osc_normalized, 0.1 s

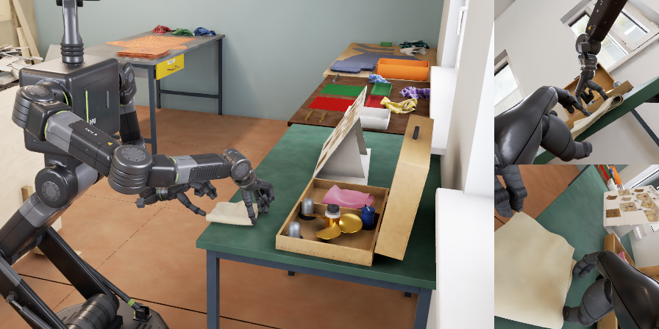R 572 32 817, 24 -3 -97, 13 99 0, 60, tips 15 9 124, 24 84 125, 6 84 125, -10 40 66, -21 39 59. L 398 64 812, 88 -10 -47, -46 5 -88, 60, tips 15 -9 124, 24 -84 125, 6 -84 125, -10 -40 66, -21 -40 59. Base. Camera 930 -1431 1556, -24 90 -36, 96 27 2

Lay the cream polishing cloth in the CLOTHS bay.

[0.000, 0.000, 0.000, 0.000, 0.000, 0.000, -0.25, 0.000, 0.000, 0.000, 0.000, 0.000, 0.000, 0.000, 0.000, 0.000, 0.000, 0.000, 0.000, 0.000, 0.000, 0.000, 0.006, -0.006, 0.000, 0.000, 0.000, 0.000, -0.24, 0.000, 0.000, 0.000, 0.000, 0.000, 0.000, 0.000, 0.000, 0.000, 0.000, 0.000, 0.000, 0.000, 0.000, 0.000, 0.000, 0.000, 0.000]
